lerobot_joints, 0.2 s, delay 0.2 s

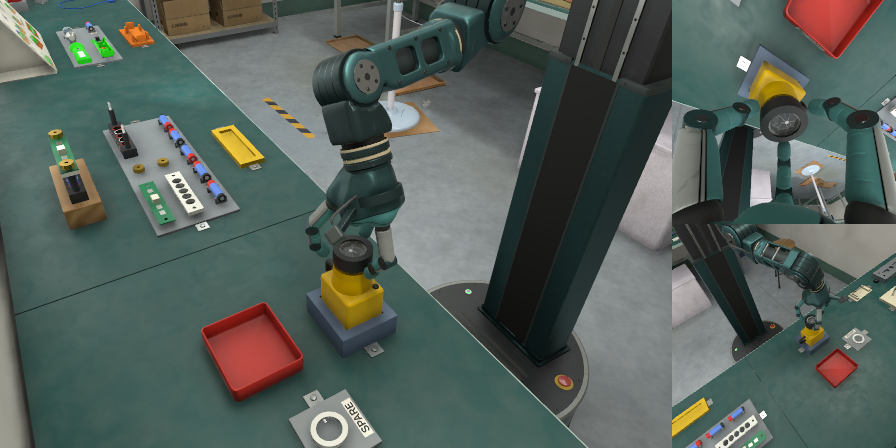R joints -14 40 49 28 -85 97, 570 140 155, 1 -21 -98, 8 -97 21, 66, tips 0 -41 152, 36 21 152, -36 21 152. Torso joints 840. Base. Camera 866 609 636, -39 -68 -62, -87 49 1
{"j1.pos": -13.6, "j2.pos": 39.8, "j3.pos": 49.2, "j4.pos": 27.8, "j5.pos": -85.3, "j6.pos": 97.3, "grip.pos": 45, "thumb_x.pos": 0.0, "thumb_y.pos": -41.3, "thumb_z.pos": 152.1, "index_x.pos": 35.7, "index_y.pos": 20.6, "index_z.pos": 152.4, "middle_x.pos": -35.5, "middle_y.pos": 20.5, "middle_z.pos": 152.2, "t1.pos": 840.3, "forward.pos": 0.0, "left.pos": 0.0, "turn_left.pos": 0.0}

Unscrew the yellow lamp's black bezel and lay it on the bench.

{"j1.pos": -13.7, "j2.pos": 39.5, "j3.pos": 49.9, "j4.pos": 27.5, "j5.pos": -85.7, "j6.pos": 96.4, "grip.pos": 37, "thumb_x.pos": 0.0, "thumb_y.pos": -35.5, "thumb_z.pos": 152.2, "index_x.pos": 30.2, "index_y.pos": 17.8, "index_z.pos": 152.4, "middle_x.pos": -30.0, "middle_y.pos": 17.7, "middle_z.pos": 152.2, "t1.pos": 840.3, "forward.pos": 0.0, "left.pos": 0.0, "turn_left.pos": 0.0}
